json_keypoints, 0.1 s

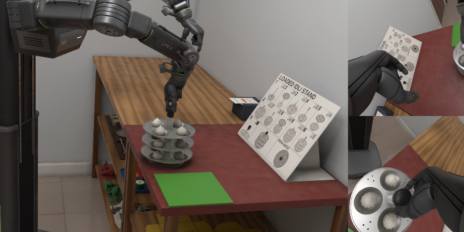R 510 -31 191, 15 -23 -96, -56 78 -27, 20, tips 12 17 104, 13 62 105, 5 37 54, -8 34 49, -18 33 44. L 513 191 350, 0 -1 -100, -97 26 0, 25, tips 12 -13 104, 13 -65 105, 5 -37 62, -8 -34 56, -18 -33 50. Base. Camera 869 -1511 703, -21 92 -33, 96 26 9
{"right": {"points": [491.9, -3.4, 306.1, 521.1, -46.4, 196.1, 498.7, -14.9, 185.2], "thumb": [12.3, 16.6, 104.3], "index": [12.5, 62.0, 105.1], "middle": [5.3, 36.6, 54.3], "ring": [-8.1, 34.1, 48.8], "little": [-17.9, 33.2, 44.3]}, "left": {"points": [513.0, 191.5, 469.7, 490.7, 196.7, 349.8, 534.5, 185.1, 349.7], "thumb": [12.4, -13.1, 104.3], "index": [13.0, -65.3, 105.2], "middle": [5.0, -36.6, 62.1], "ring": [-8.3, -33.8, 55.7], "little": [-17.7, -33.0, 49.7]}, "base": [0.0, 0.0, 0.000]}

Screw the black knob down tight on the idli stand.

{"right": {"points": [513.1, 1.0, 305.1, 511.4, -43.1, 192.8, 512.1, -18.9, 186.1], "thumb": [13.8, 32.8, 100.5], "index": [14.5, 44.9, 101.2], "middle": [5.3, 36.6, 53.6], "ring": [-8.1, 34.2, 48.3], "little": [-17.6, 33.2, 44.0]}, "left": {"points": [513.5, 191.5, 469.5, 491.2, 196.9, 349.6, 535.0, 185.3, 349.5], "thumb": [12.3, -13.2, 104.3], "index": [13.0, -64.7, 105.2], "middle": [5.1, -36.7, 62.1], "ring": [-8.4, -33.8, 54.8], "little": [-17.5, -32.9, 49.8]}}
